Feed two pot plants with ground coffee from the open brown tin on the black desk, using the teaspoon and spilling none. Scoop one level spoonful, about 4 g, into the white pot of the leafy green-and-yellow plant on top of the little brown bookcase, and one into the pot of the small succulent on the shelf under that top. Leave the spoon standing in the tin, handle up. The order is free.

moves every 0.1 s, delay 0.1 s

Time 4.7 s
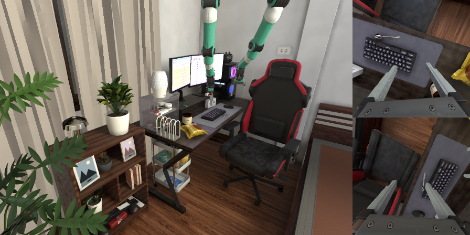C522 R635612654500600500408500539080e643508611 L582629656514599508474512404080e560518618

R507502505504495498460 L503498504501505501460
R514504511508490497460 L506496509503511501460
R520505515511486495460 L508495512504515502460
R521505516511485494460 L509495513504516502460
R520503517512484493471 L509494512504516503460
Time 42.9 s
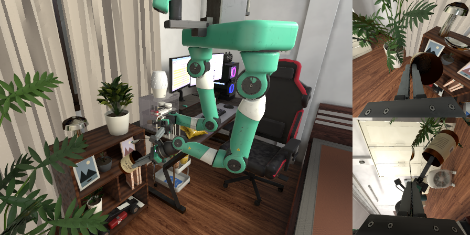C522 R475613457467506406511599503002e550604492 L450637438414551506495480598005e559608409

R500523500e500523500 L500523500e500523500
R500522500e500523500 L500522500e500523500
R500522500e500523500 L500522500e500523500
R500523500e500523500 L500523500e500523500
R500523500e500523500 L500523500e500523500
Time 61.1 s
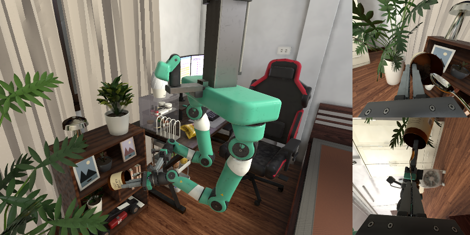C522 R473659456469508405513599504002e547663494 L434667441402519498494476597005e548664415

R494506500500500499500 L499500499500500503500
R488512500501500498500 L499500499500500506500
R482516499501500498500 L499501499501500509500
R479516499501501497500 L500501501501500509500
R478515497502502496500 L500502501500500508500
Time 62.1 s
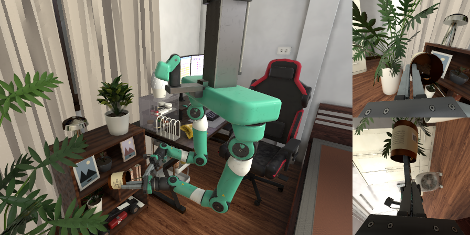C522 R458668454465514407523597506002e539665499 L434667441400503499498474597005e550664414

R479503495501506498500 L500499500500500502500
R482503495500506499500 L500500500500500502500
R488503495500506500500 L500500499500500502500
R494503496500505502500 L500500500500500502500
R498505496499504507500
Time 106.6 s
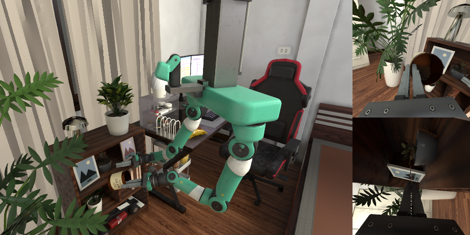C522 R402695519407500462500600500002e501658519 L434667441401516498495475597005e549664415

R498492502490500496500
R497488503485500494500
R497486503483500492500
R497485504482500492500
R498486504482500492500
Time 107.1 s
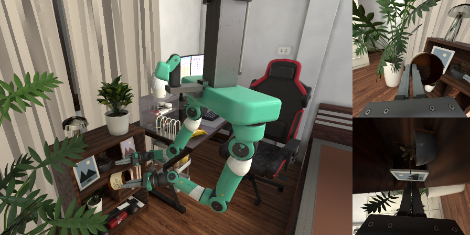C522 R401690520407501462509597480002e503659518 L434667441401516498495475597005e549664415

R498487504483500493500
R497488505484500493500
R497488505485500493500
R497488506485499493500
R498489506486499494500
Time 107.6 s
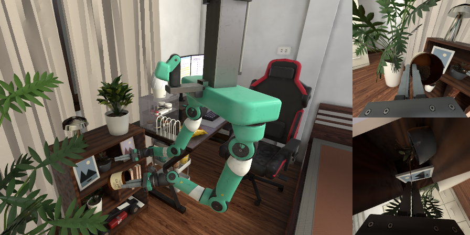C522 R400684523408501462520587454002e505660517 L434667441401516498495475597005e549664415

R497489507485500494500
R497489508485500493500
R496488509484500493500
R495488510483500493500
R495489510484500493500
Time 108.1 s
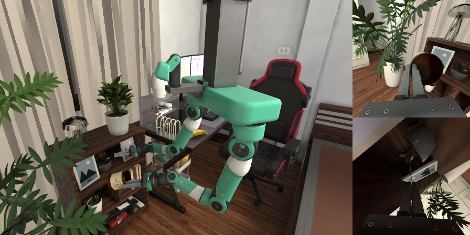C522 R399679526408501461529570434002e504659519 L434667441401516498495475597005e549664415

R496490509486500493500
R497492507489500495500
R498495504
R499498502497500500500
hold
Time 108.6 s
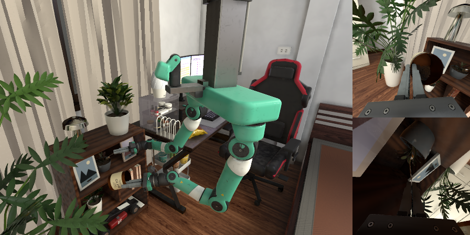C522 R397675530408502461534554423002e502658521 L434667441401516498495475597005e549664415

hold
hold
hold
hold
hold
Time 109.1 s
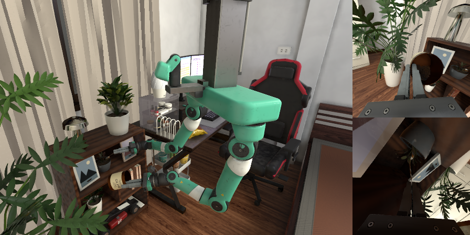C522 R397675530408501461534553423002e502657521 L434667441401516498495475597005e549664415

R505502494506500503500 L499507501500501497500
R510504487513501506500 L498515502499503493500
R516507481517501508500 L497521503499504491500
R519507478518501508500 L497523503499505490500
R524505476516499507500 L497525504499505489500
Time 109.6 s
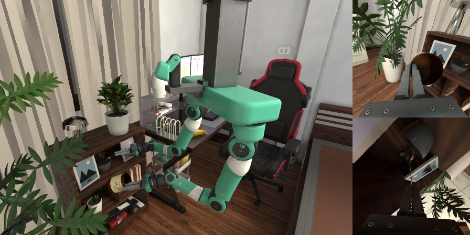C522 R401677525408501462529568432002e506660518 L433673442403524502496477597005e548664415

R529503474513498506500 L497526505499505489500
R536500473508497503500 L497528505499505488500
R543497471504496502500 L497528505499506488500
R548494470502495500500 L497526504499505489500
R550493468502495500500 L498523504499505490500
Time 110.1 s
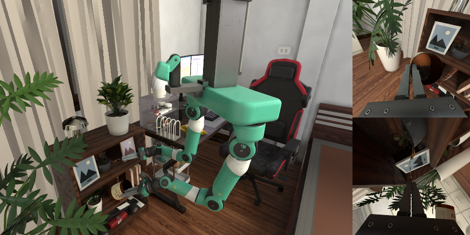C522 R418677512409503459527579445002e522665506 L431685444410542509501480598005e544663415

R550493465503494499500 L498521503499504491500
R549493462504493499500 L498517502500504492500
R548492460505491499500 L499511501500502495500
R547492458507490498500 L500504501
R547492456508489498500
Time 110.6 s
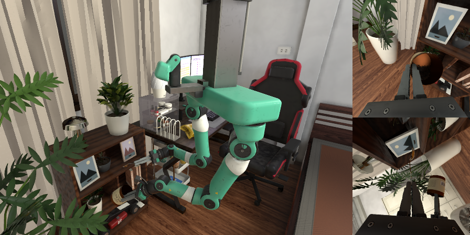C522 R441674494414508450534582454002e542664492 L431694445416553513503481598005e540661416

R547493455509488497500
R546493454510487497500
R544493454510487497500
R539494456510486498500
R533495460509486498500
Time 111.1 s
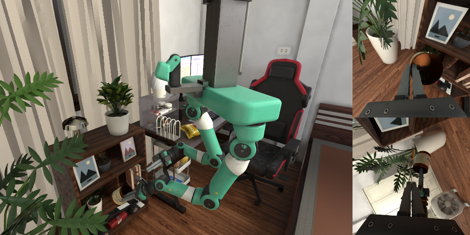C522 R462670473425521438545586475002e560657483 L431694445416553513503481598005e540661416

R522497467508486499500
R511498473506486499500
R500500475503485500500
R494502475501484500500
R490505476500486500500
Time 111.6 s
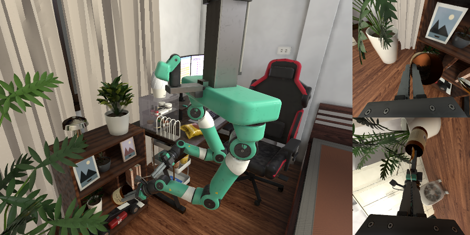C522 R469669458442530424550587496002e566656493 L431694445416553513503481598005e540661416

R489507480500490500500
R486511488500495501500
R482516497500499503500
R479520502500501504500
R478522503500501504500
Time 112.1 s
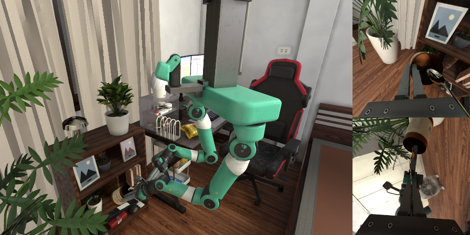C522 R462674452451528418548588501002e554661500 L431694445416553514504481598005e540661416

R478522501500502504500
R481521501500502504500
R484521501500501504500
R484521501501501505500
R485519501501501505500
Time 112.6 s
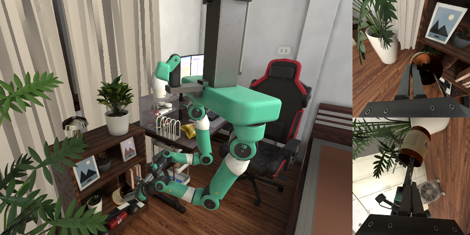C522 R453684453447524418542591500002e546663500 L431694445416553514504481598005e540662416

R487516502500501504500
R490513502500501503500
R493511502500501503500
R496506501
hold
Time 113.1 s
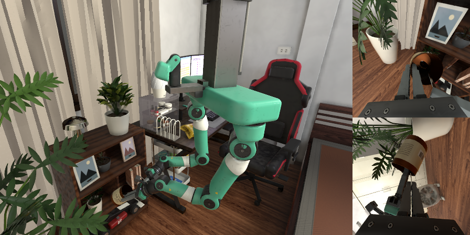C522 R448691453445521419536593500002e541664501 L431694445416553513503481598005e540661416

hold
R500500500
hold
hold
hold
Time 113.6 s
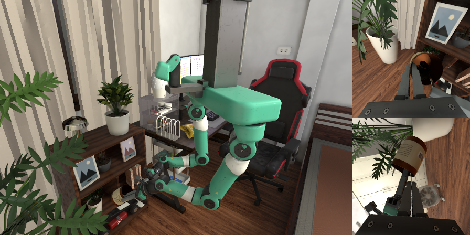C522 R448691454445521419536593500002e541665501 L431694445416553513503481598005e540661416

R500500500500500500520
hold
hold
hold
hold
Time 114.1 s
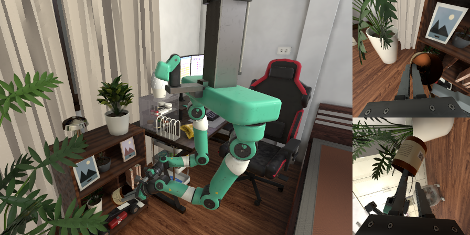C522 R448691454445521419536593500022e541665501 L431694445416553513503481598005e540661416

hold
hold
R504498506
R509496514
R514494522
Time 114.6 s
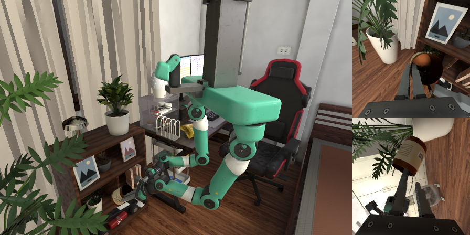C522 R449691455445521419536593500022e541664500 L431694445416553513503481598005e540661416

R516494524
R518495515499499500500 L509508493500498498500
R519497502498497500500 L520518484500496496500
R527498487495494501500 L533529475500494494500
R537498475493491502500 L540534470500492493500
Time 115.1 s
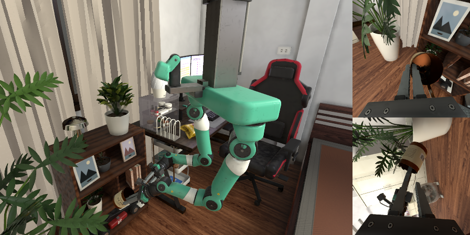C522 R457689461446520418535594499022e546663496 L435698442418556511500481598005e542662415

R543498469492490502500 L543535469500492493500
R541498470492491502500 L543532470500492493500
R529499479494493501500 L544528471500492493500
R514500490 L544526471500491493500
L545524471499491493500
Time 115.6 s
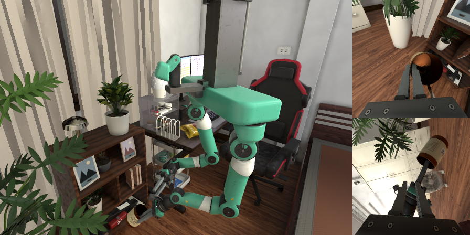C522 R474688449457508410533594493022e555661497 L456713427424565500485482597005e558665409

R500500500 L546522471499491494500
L547520471499491494500
L549518471499491494500
L551515471499490494500
L553512470499490494500
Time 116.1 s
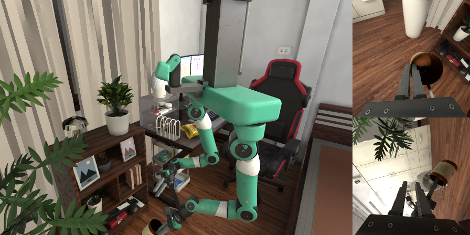C522 R474688449458508410533594493022e555661497 L478723413432572489469485594005e575664404

L551510471499490494500
L547508474499491495500
L533505482499494496500
hold
hold
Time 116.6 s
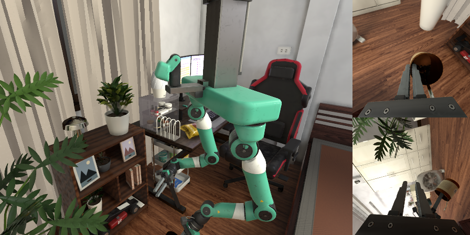C522 R474688449458508410533594493022e555661497 L499727401440577479456490589005e591659399

hold
hold
L501500500
hold
hold
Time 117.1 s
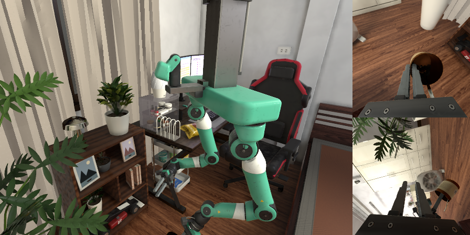C522 R474688449458508410533594493022e555661497 L499727401441578479455490589005e591659399

R500498500 L499498500
R500496500e500496500 L499496500e500496499
R500492500e500492500 L500492500e499492499
R500489500e500488500 L500488500e500488499
R500485500e500485500 L500485500e500485499
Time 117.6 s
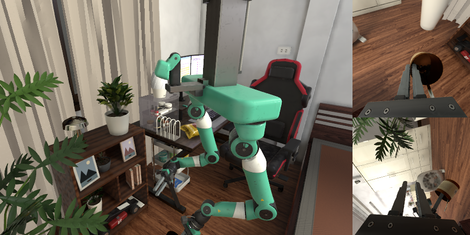C522 R474686449458508410533594493022e555659497 L499725401440577479455490589005e591658399

R500482500e500481500 L500482500e500481499
R500478500e500478500 L500478500e500478499
R500475500e501476500 L500475500e500476499
R500472500e502476500 L500471500e501476499
R500472500e502476500 L500471500e501476499
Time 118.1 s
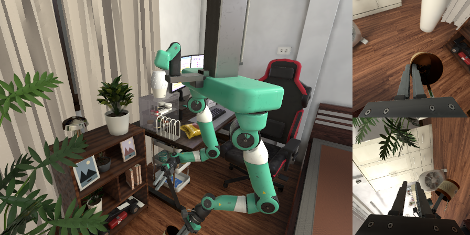C522 R474676449458508410533594493022e555650497 L499715401441577479455490589005e591649399

R500475500e501477500 L500474500e500477499
R500477500e500477500 L500478500e500477499
R500478500e500477500 L500478500e500477499
R500477500e500477500 L500477500e500477500
R500477500e500477500 L500476500e500477500
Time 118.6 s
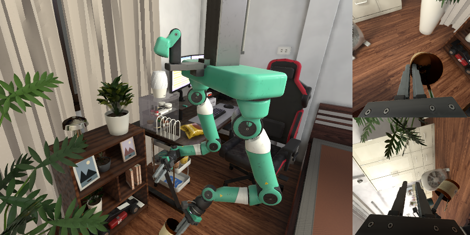C522 R474664449458508410533594493022e556639497 L499703401440577479455490589005e592638399

R500476500e500477500 L500476500e500477500
R500477500e500477500 L500477500e500477500
R500478499e500477501 L500478500e500477500
R500477499e500477501 L500477500e500477500
R500477500e500477500 L500476500e500477500
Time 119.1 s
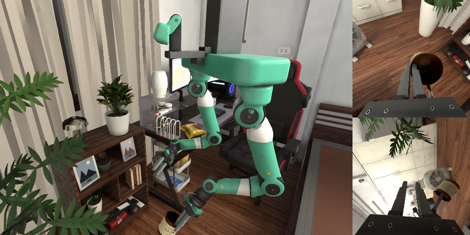C522 R474653449458508410533594493022e556628497 L499692401440577479455490589005e592627399

R500477500e500477500 L500477500e500477500
R500478500e500477500 L500478500e500477500
R500477500e500477500 L500478500e500477500
R500477500e500477500 L500477500e500477500
R500478500e500477500 L500477500e500477500
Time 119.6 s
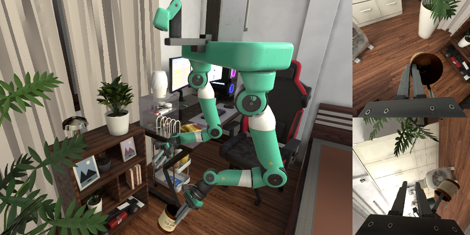C522 R474642449458508410533594493022e556617497 L499681401440577479455490589005e592616399

R500478500e500477500 L500477500e500477500
R500476500e500477500 L500476500e500477500
R500476500e500477500 L500476500e500477500
R500477500e500477500 L500476500e500477500
R500478500e500477500 L500477500e500477500
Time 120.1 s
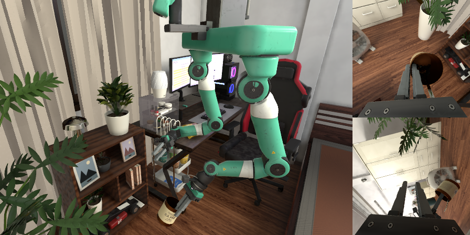C522 R474631449458508410533594493022e556606497 L499670401441578479455490589005e592605399

R500478500e500477500 L500478500e500477500
R500476500e500477500 L500477500e500477500
R500477500e500477500 L500477500e500477500
R500476500e500477500 L500476500e500477500
R500478500e500477500 L500477500e500477500
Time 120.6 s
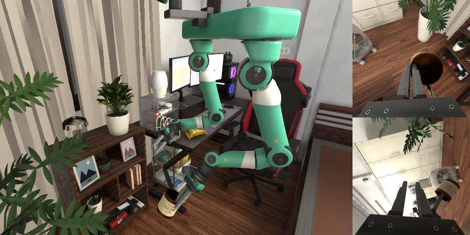C522 R474620449458508410533594493022e556595497 L499659401441578479455490589005e592594399

R500477500e500477500 L500477500e500477500
R500477500e500477500 L500477500e500477500
R500477500e500477500 L500477500e500477500
R500478500e500477500 L500477500e500477500
R500478500e500477500 L500477500e500477500
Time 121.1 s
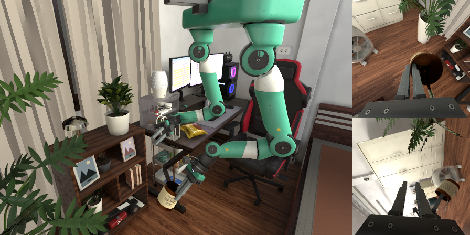C522 R474609449458508410533594493022e556584497 L499648401441578479455490589005e592583399

R499477500e500477500 L500477500e500477500
R499476500e500477500 L500476500e500477500
R500476500e500477500 L500477500e500477500
R500477500e500477500 L500477500e500477500
R500478500e500477500 L500477500e500477500
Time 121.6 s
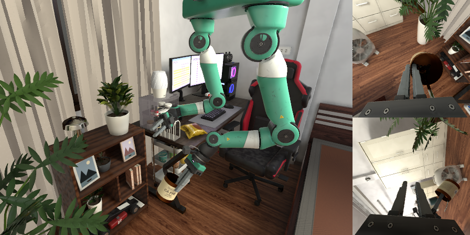C522 R474598449458508410533594493022e556573497 L499637401441578479455490589005e592572399

R500479500e499477500 L500479500e499477500
R500482500e499477500 L500482500e498477500
R500486500e498480500 L500485500e498481500
R500490500e499487500 L499489500e499487500
R500493500e500493500 L500493500e500493500
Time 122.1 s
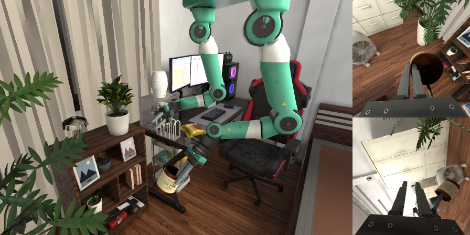C522 R474589449458508410533594493022e555563497 L499628401441577479455490589005e591561399

hold
L500498500
hold
hold
hold
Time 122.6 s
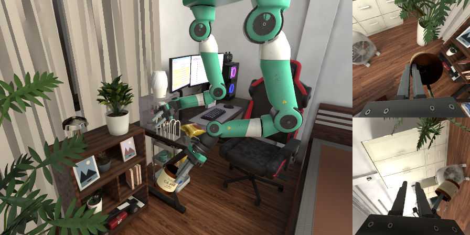C522 R474588449458508410533594493022e555561497 L499627401440577479455490589005e591559399

hold
R500497500 L500497500
R500491500e500491500 L500491500e500491499
R500483500e500482500 L500483500e500482499
R500475500e500476500 L500475500e500475499
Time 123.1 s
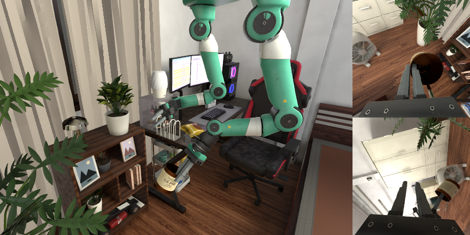C522 R474586449458508410533594493022e555560497 L499625401441577479455490589005e591559399

R500470500e502475500 L500470500e502475499
R500472500e502476500 L500471500e501476499
R500475500e501476500 L500474500e501476499
R500477500e500476500 L500476500e500476499
R500476500e500476500 L500476500e500476499
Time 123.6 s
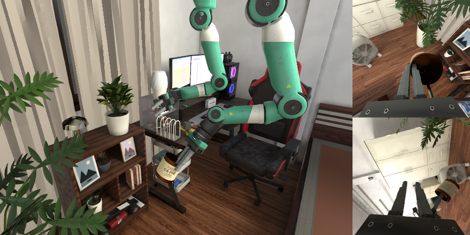C522 R474573449458508410533594493022e556549497 L499612401440577479455490589005e592547399

R500476500e500476500 L500476500e500476500
R500479500e499476500 L500479500e499476500
R500485500e498479501 L500485500e498479500
hold
hold
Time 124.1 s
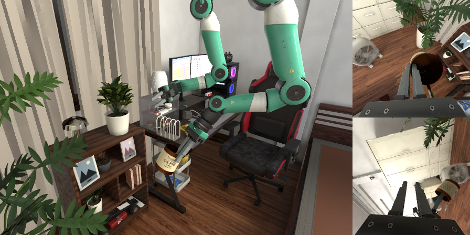C522 R474564449458508410533594493022e555537497 L499603401441577479455490589005e591536399

hold
hold
hold
hold
B499497496
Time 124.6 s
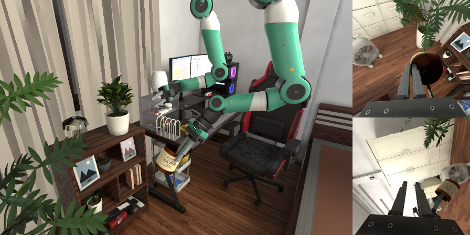C522 R474564449458508410533594493022e555536497 L499603401440577479455490589005e591535399

B496489488
B492480478
B489470467
B485462457
B482455448
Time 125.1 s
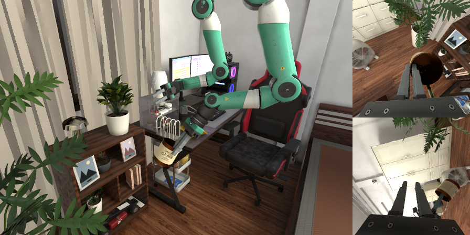C522 R474564464451508413533594490022e558536505 L495603415439578483463490592005e588535405

B478449441
B476443435
B474440431
B473438429
B473437428
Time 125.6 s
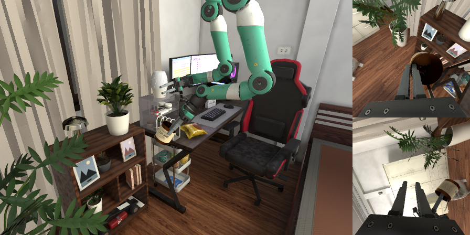C522 R482564513432508427530594483022e573536531 L491603460437578498485490598005e579535427

B473438428
B474440430
B476443434
B478448440
B481454447
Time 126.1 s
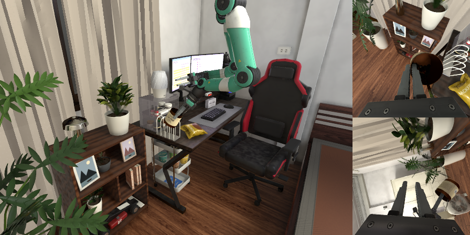C522 R504564563416508447524594476022e596536557 L499603509439578515511490599005e576535455

B484461456
L499499499 B488469465
B491478475
B495487486
B499494494
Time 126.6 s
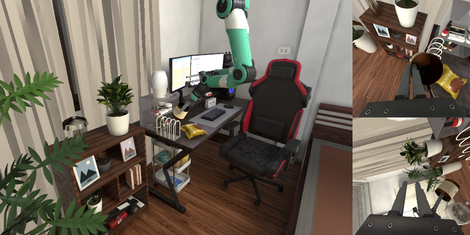C522 R521564586409508459521594473022e614536569 L509603534441578523525490596005e577535471

B503493492
B507485482
B510474470
B513464459
B515456450
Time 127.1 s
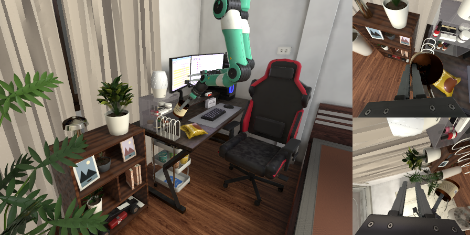C522 R525564598406508466519594471022e616536574 L509603547443577527531490594005e574535479

B517449443
B519444436
B520439431
B521436428
B521435427
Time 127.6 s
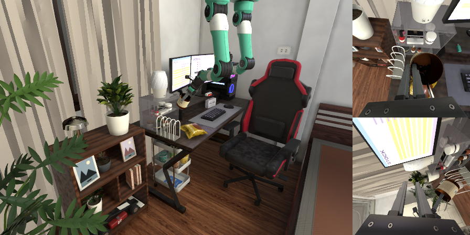C522 R542564641401508488512594468022e625536595 L515603594451578539552490585005e563535511

B521436427
B521437429
B520440433
B518446438
B516452445
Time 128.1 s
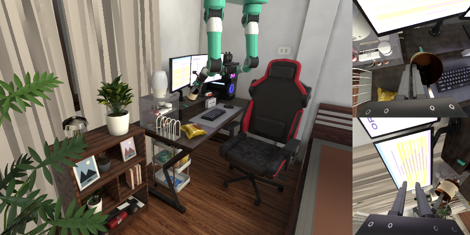C522 R574564683401508515503594466022e642536617 L535603645463578551573490568005e560535552

B514459453
B512467463
R499500499 B508477473
B505487484
hold
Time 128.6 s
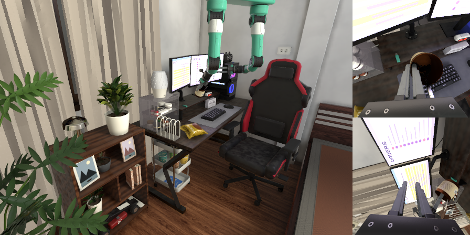C522 R596564701405508529498594466022e654536627 L552603670470577556582490557005e563535577

hold
hold
hold
hold
hold
